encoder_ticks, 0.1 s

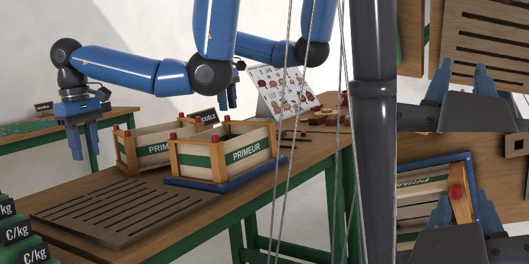R joints -4 7 101 0 -109 4, 476 -185 171, 0 0 -100, 1 -100 0, 38. L joints 31 5 105 0 -110 -30, 407 411 174, 0 0 -100, 2 -100 0, 34. Torso joints 831. Base. Camera -489 939 383, 69 -70 -19, -72 -68 -13
1999,2132,3202,2051,811,2090,38,2399,2107,3239,2048,797,1707,34,831,0,0,2048

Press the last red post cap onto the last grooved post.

2071,2126,3235,2051,781,2018,38,2398,2107,3240,2047,797,1708,34,831,0,0,2048
